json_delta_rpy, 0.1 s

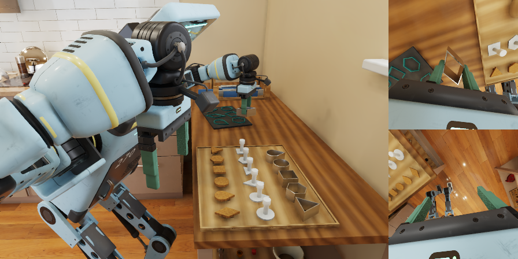R 378 -261 296, 0 0 -100, 0 -100 0, 110. L 370 508 139, 1 0 -100, -16 -99 0, 41. Base. Camera 583 -637 549, -35 85 -40, 93 37 -2

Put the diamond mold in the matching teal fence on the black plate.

{"left": {"position": {"x": -18.1, "y": 16.3, "z": -0.2}, "rotation": {"roll": -0.2, "pitch": 0.2, "yaw": -0.2}, "grip": 0.28}, "base": {"forward": 0.2, "left": -0.3, "turn_left": 0.0}}
